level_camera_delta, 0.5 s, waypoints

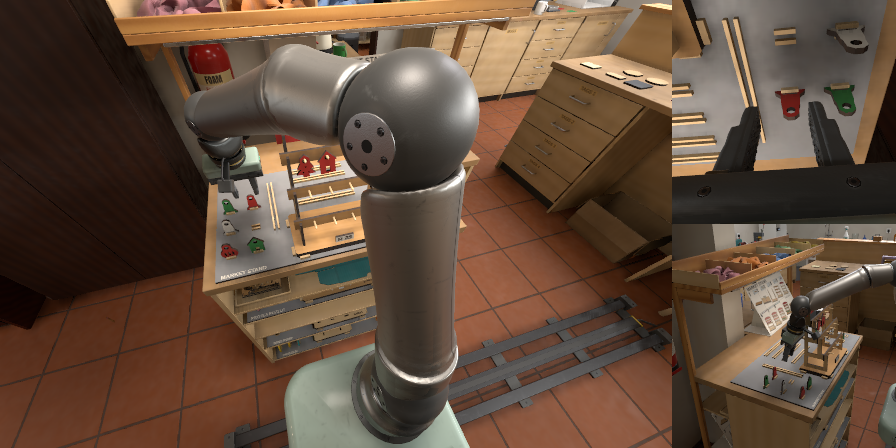R -225 418 460, -6 97 24, -96 1 -28, 38. Base. Camera 551, 0 76 64, 100 0 0

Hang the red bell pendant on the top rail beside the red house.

R482553549502500501500 B500500500
